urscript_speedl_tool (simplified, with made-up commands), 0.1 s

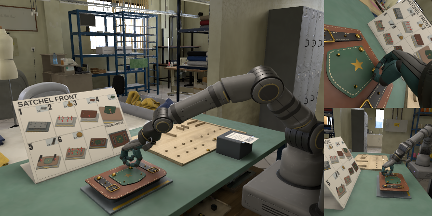R -112 404 788, -7 100 3, -89 -7 44, 0, tips 15 32 90, 16 47 92, 5 37 62. Base. Camera 450, 0 24 97, 100 1 0

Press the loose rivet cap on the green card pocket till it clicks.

speedl(in_tool([-0.004, 0.000, 0.015, 0.00, 0.00, 0.00]), a=5)
rq_move(255)
set_thumb([0.000, 0.000, 0.000])
set_index([0.000, 0.000, 0.000])
set_middle([0.000, 0.000, 0.000])
set_base([0.000, 0.000, 0.00])
